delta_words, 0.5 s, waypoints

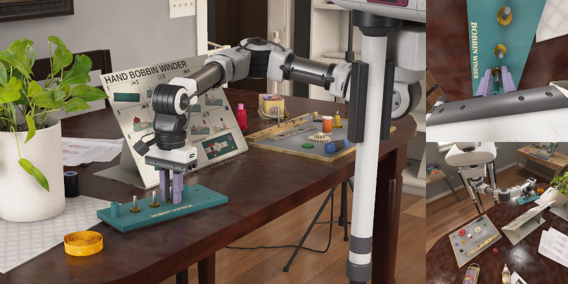R -99 553 1500, -2 100 1, -85 -2 53, 21. Base. Camera 583, 0 27 96, 100 1 0

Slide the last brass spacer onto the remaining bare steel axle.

R down 1 tipaway 0 open 11 B500500500
